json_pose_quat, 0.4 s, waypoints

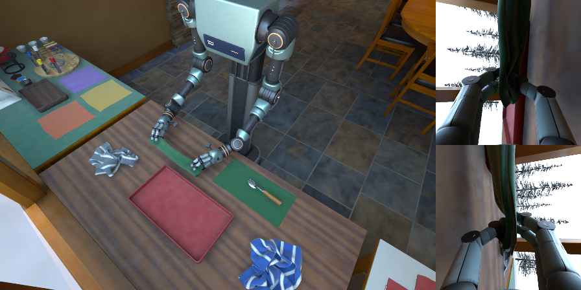R 521 -145 842, 93 35 -15, 16 0 99, 1, tips 0 -8 144, 12 10 146, -12 10 146. L 524 134 842, 91 -39 -15, -16 0 -99, 0, tips 0 7 143, 12 -9 146, -12 -8 145. Base. Camera 897 564 1724, -49 -38 -78, -61 79 0
{"right": {"position": [0.521, -0.145, 0.842], "rotation": [0.354, 0.450, 0.610, 0.547], "gripper": 0.001, "thumb": [0.000, -0.008, 0.144], "index": [0.012, 0.010, 0.146], "middle": [-0.012, 0.010, 0.146]}, "left": {"position": [0.524, 0.134, 0.842], "rotation": [0.342, -0.438, 0.619, -0.555], "gripper": 0.000, "thumb": [0.000, 0.007, 0.143], "index": [0.012, -0.009, 0.146], "middle": [-0.012, -0.008, 0.145]}, "base": [0.000, 0.000, 0.000]}

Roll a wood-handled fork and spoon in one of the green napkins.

{"right": {"position": [0.517, -0.144, 0.843], "rotation": [0.384, 0.422, 0.595, 0.565], "gripper": 0.000, "thumb": [0.000, -0.001, 0.141], "index": [0.012, 0.002, 0.143], "middle": [-0.012, 0.004, 0.143]}, "left": {"position": [0.520, 0.133, 0.843], "rotation": [0.373, -0.414, 0.601, -0.574], "thumb": [0.000, -0.008, 0.135], "index": [0.012, 0.006, 0.139], "middle": [-0.012, 0.004, 0.139]}}
